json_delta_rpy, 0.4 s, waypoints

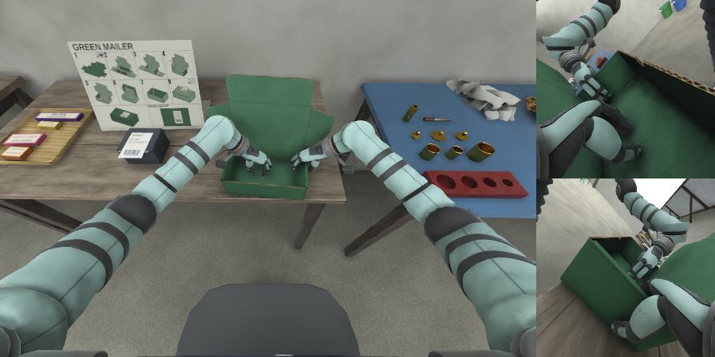R 533 -115 806, 2 14 -99, 13 98 14, 19, tips 13 25 104, 18 56 105, 3 57 104. L 533 32 795, 0 0 -100, 0 100 0, 22, tips 13 -22 105, 18 -56 105, 4 -56 105. Base. Head 0 48. Camera 143 -1 1339, 56 0 -83, 0 -100 0

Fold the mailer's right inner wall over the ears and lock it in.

{"right": {"position": {"x": 0.2, "y": -4.5, "z": -0.9}, "rotation": {"roll": 3.6, "pitch": -0.4, "yaw": -0.1}, "grip": 0.00, "thumb": {"thumb_x": 4.1, "thumb_y": 29.5, "thumb_z": -12.9}, "index": {"index_x": -1.0, "index_y": -21.0, "index_z": -7.4}, "middle": {"middle_x": 0.2, "middle_y": -10.6, "middle_z": -3.5}}, "left": {"position": {"x": -0.1, "y": -0.1, "z": -6.7}, "rotation": {"roll": -0.1, "pitch": 0.1, "yaw": -0.1}, "grip": 0.24, "thumb": {"thumb_x": -0.9, "thumb_y": -2.0, "thumb_z": -0.1}, "index": {"index_x": -0.9, "index_y": 0.5, "index_z": 0.0}}, "base": {"forward": 0.1, "left": 0.1, "turn_left": 0.0}}
